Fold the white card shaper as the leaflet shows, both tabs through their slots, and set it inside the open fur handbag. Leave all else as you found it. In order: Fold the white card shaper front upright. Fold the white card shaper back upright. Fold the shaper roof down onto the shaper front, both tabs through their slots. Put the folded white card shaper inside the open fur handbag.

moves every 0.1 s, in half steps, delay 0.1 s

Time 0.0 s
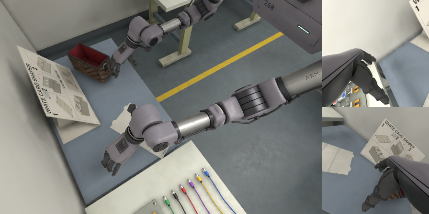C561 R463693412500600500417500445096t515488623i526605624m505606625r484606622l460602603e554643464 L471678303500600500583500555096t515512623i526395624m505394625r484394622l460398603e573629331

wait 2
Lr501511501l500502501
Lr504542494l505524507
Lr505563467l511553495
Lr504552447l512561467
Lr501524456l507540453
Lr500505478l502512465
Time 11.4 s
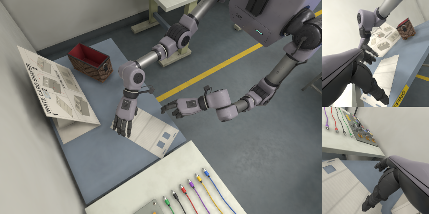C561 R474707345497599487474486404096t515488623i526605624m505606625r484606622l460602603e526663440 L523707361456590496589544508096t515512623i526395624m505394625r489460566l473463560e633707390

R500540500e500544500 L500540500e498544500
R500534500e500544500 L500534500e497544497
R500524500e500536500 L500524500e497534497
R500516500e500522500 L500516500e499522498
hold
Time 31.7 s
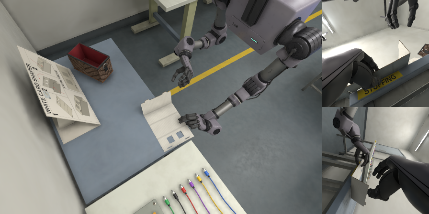C561 R529711408436538433566482427040t515519624i523574625m505574625r487574622l466575609e597718507 L535733362402503482504600492014t515469624i522439625m505439625r489460561l473462556e635720411

Lt500498500l500500502
Lr500500502
Lt500499500r500500501l500500501
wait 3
L503500503500498500500
L507500504500496500500
L507500504
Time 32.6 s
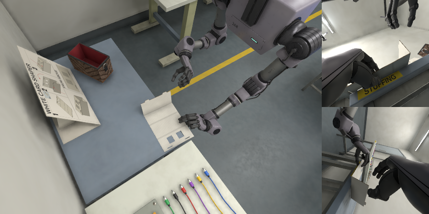C561 R529711408436538433566482427040t515519624i523574625m505574625r487574622l466575609e597718507 L535733362402502481504600492013t515467624i522439625m505439625r489460566l473462559e635720411

hold
hold
hold
hold
L500500502t500498500i500502500m500501500
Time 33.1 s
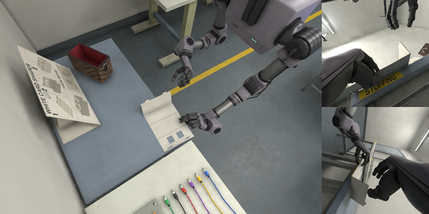C561 R529711408436538433566482427040t515519624i523574625m505574625r487574622l466575609e597718507 L536733362402502480504600492013t515467624i522439625m505439625r489460566l473462559e636720412

L500500502500498500500t500495500i500505500m500505500
Lt500495500
Lt500495500i499506500m500505500
Lt500495500i499506500m500505500
Lt500495500i499506500m500505500
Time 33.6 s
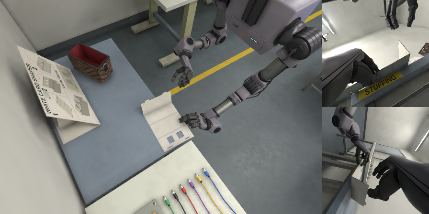C561 R529711408436538433566482427040t515519624i523574625m505574625r487574622l466575609e597718507 L536733362402502479504600492002t515462625i521445626m505444625r489460566l473462559e636720413

Li500502499m500503500
Lt501490496i500506497m500503498r500500499l500500499
Lt503481491i499510495m500506495r500500497l500500497
Lt504475488i499514494m500510494
Ri500501500 Lr500500497
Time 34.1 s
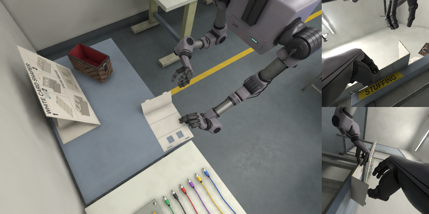C561 R529711408436538433566482427040t515519624i523574625m505574625r487574622l466575609e597718507 L536733362402502479504600492000t515459624i521447625m505447624r489460564l473462557e636720413

Rt500497501i501505501m500496498r500499500 Lt503477490i499514494r500500497l500500498
Rt500488502i502515503m500483488r501487494l501495499 Ll500500498
Rt500477501i502521502m500471468r502470476l505478490 Lr500500497l500500498
Rt500474498i502524498m500476458r502468456l507463470 Li499514494r500499497l500499498
Rt500480497i501516497m500487464r501481453l506470455
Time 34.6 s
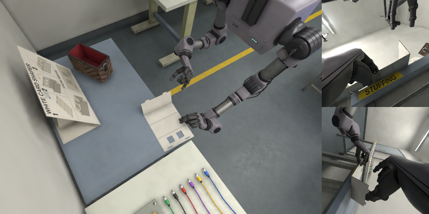C561 R529711408436538433566482427054t515502626i525593628m505550603r489552607l469560604e597718507 L536733362402502479504600492000t515459624i521447625m505448624r489460560l473462554e636720413

Rr500494472 Lr500499498l500499498
Rm500500492r500499490l500500482
Rr500500495l500499495 Lr500499498l500499498
R498500500500500498500t500502501i499496501l500500496 L500498500496500499500
R494490490502500492500t500505501i499493501r500501497 L500496500485500492500
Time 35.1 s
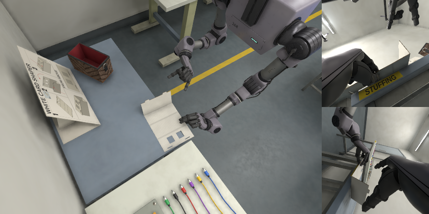C561 R529711408436538433566482427072t515487623i526605625m505544574r489540568l473537562e597718507 L536733362402502479504600492000t515459624i521447625m505448624r488458557l472461552e636720413

R490478481506498485500t500508502i499490501l500501498 L498494501475500485500
R488472474507496481500t500511501i499490500 L498490500468500481500
R487472472507496481500t500512501i499490500 L498490500466500481500
R487470472507498479500i499490500 L500490502464500480500i499515493m500507496r500499500l500499500
R488472472507500479500i499489500 L500490502463500482500
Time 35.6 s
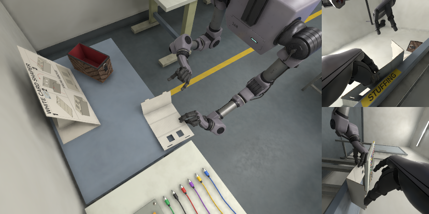C561 R527705402443549434564477427050t515501627i524589626m505544574r489540566l473537560e587720501 L535732362403511477517593469000t515459624i521446626m505449624r488458556l472460551e640720411

R488470474507500479500t500502498i499490500 L500488502465500483500
R488470472507500479500t500505499i500496500 L497484503466500481500
R488470472507500479500t500508500i500496500 L495482503466500481500
R488470472507500479500t500510500 L493482502466500481500t502476489i499517493m500505498
R490470473509500482500t500503500i499493499m500500499l500500499 L490482499466500481500
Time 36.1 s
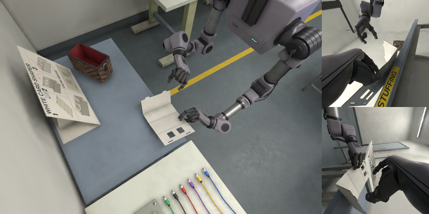C561 R524698395454564438559470425037t515509625i523578626m505544574r489540566l473537560e575721488 L534728363406519473532575442000t516460624i521445626m505450623r488457556l472460551e646721409

R490468473511502482500t500497500i500499500m500499500l500500499 L486484498466498481500
R491466471511502480500t500498500i500501500l500501500 L484484498466498481500
R488468472509502480500t500503500l500500501 L482484498466496481500
R490468473509502482500t500504500 L480484497466496481500t499475489i499517493m500502499
R490470473511502482500t500501500i500499500m500501500 L478486497466496481500
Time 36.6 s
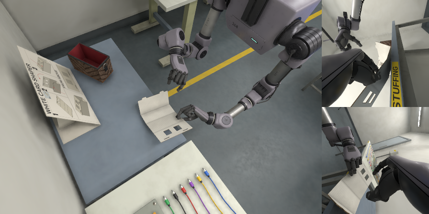C561 R522691388465576445553467421033t515512625i523577626m505543574r489540566l473538560e563717473 L531724362410525463544548424000t517460624i521444626m505452623r488457556l472460551e647721406

R491470471513502483500t500509499i499491499m500501498r500500499l500500498 L478488497466496479500
R491470469513502483500t500502500i500501500m500501500r500499500l500500499 L476488496466496479500
R491470469513502483500i500502500r500500501 L476490498466496479500
R493474469513502483500r500500501l500500501 L475492502466498479500
R493478469513504483500t500499500i500502500 L476492504467498477500
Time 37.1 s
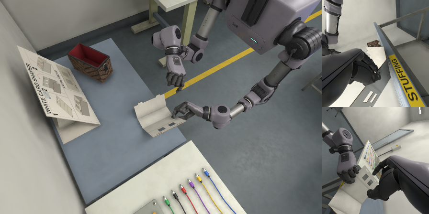C561 R520683381477586455546469417029t515516625i523576626m505544574r489540566l473538559e554709459 L525720361417528452553515416000t517460624i521444626m505451623r488457556l472460551e644721402

R491482469511504482500 L476494504467498477500t499476488i499518492m500500499
R489484468511502482500 L480496505467498477500
R490488466513502483500 L482498508467498477500
R490496466512504485500 L483498510466500479500
R490502465510504484500 L487500511470500480500
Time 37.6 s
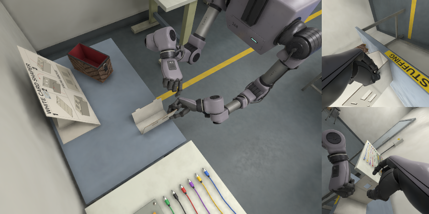C561 R518680373490593465539472412030t515516625i523577626m505544574r489540566l473538560e547700449 L520719362423528442554480419000t515459624i521445626m505450623r488457556l472460551e637721403

R488510464511504482500 L494504509485500486500
R486514466509504482500 L497506503503500497500
R486522466509506482500 L500508498514500503500
R488526468508506484500 L502510499517500504500t500477490i499518492m500504499
R493520480505504489500 L500510500514500503500
